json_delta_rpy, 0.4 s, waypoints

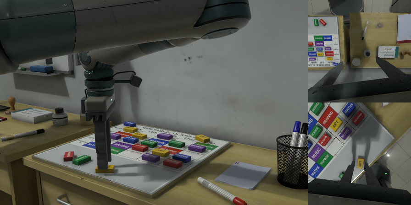R 439 -266 788, 0 0 -100, -90 -44 0, 36. L 723 106 993, 0 0 -100, 0 100 0, 128. Base. Camera -201 -762 1107, 86 47 -22, 48 -88 -3

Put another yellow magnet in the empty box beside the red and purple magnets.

{"right": {"position": {"x": 0.9, "y": -0.2, "z": -12.3}, "rotation": {"roll": 0.1, "pitch": 0.1, "yaw": 0.0}, "grip": 0.25}, "left": {"position": {"x": 0.2, "y": 0.1, "z": -0.2}}, "base": {"forward": 0.1, "left": 0.0, "turn_left": 0.0}}
